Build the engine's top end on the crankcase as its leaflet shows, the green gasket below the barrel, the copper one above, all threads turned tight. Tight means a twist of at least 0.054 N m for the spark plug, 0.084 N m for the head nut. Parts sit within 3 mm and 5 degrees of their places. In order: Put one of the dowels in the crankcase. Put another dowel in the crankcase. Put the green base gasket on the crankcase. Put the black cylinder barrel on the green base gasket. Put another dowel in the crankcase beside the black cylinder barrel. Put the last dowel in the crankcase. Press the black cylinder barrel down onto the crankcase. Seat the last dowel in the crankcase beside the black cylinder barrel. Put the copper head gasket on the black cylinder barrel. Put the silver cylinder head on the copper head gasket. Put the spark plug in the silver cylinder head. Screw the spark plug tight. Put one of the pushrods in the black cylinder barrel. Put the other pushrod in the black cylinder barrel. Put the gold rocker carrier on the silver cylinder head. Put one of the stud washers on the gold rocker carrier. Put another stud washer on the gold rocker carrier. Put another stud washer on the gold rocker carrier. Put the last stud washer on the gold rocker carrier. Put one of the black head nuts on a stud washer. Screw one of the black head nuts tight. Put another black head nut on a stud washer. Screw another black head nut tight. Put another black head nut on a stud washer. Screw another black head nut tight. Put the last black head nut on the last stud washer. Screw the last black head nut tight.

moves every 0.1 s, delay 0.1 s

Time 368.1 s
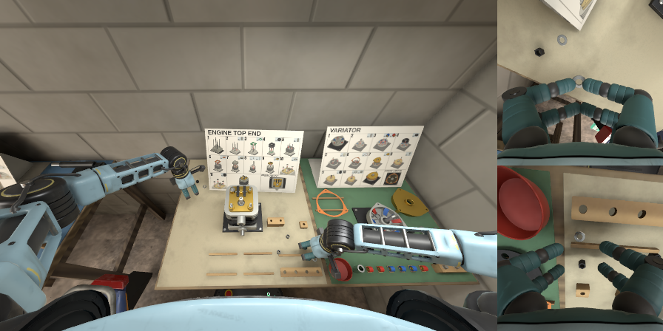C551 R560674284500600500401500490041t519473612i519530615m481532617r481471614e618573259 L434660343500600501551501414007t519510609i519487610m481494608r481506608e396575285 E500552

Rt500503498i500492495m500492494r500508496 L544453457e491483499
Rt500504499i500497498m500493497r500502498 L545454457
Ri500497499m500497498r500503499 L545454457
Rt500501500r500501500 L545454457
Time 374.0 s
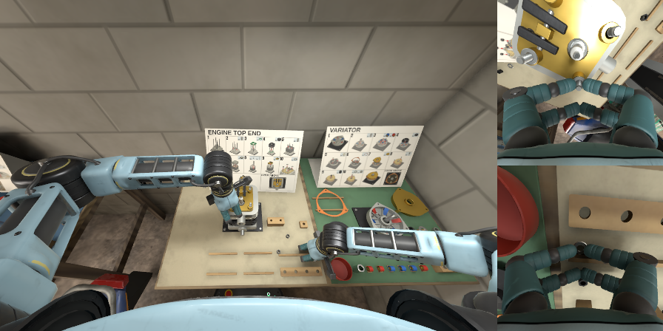C551 R561682284500600500401500490008t519489608i519512609m481507608r481494608e615578261 L480631309500600500551500414006t519510609i519488609m481494607r481506607e406569294 E500552

R500492499 L500498499t500501500i500501500m500500501r500499500
R500486499 L500491499t500502500i500498500m500498500r500502500
R499481500 L499482499500499500500t500501500i500499500m500499500r500501500
R495473503 L497476501500496500500t500503500i500496500m500497500r500503500
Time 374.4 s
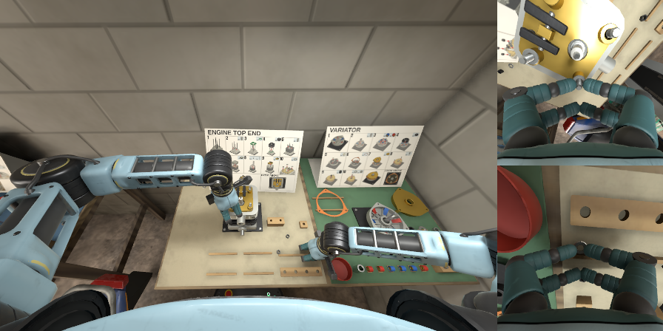C551 R561679284500600500401500490007t519489609i519512609m481507608r481494608e615577260 L480630309500600500551500414008t519511609i519487609m481492608r481507608e405569294 E500552

R490465508e504487503 L495476504500491500500t500508500i500492500m500490500r500510500
R479458519500501500500e499489513 L491485509500481500500i500495500m500490501r500511501
R468453529500502500500m500498499r500502499 L487497514500472500500m500491501
R459451536t500501500m500497499r500503499 L483505518500465500500
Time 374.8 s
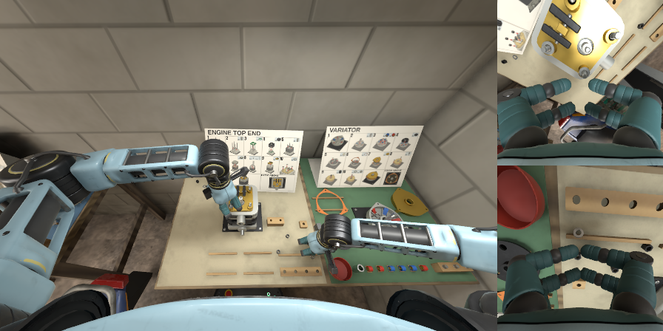C551 R556668288500600500400500491001t519491607i519508607m481507608r481494608e617573261 L478623311500600500562500422021t519518609i519481609m481484608r481516608e404566294 E500552

R454450540500502500500t500503502i500497502m500497501r500502501 L481509520500462500500
R451451542500502500500t500503502 L481510520500461500500
R449452542500502500500t500504502i500497502m500497501r500502501 L481510520500461501500
R448453543500502500500t500501500i500499500m500498499r500503499 L481509520501461501500
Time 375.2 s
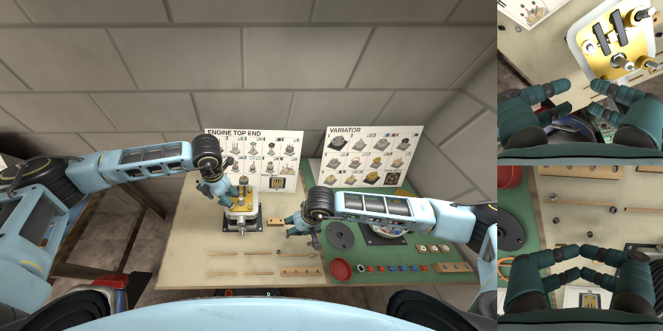C551 R542652301500600500400500493000t519493609i519506609m481506610r481494610e611574272 L473626318500600499589499454022t519519609i519481609m481481609r481519609e401567292 E500552

R450458539500502500500t500502498i500497498m500496497r500505497e460496544 L482509518501463501500
R465471526m500495497r500505497 L488506512501475500500
hold
Rm500496497r500504497
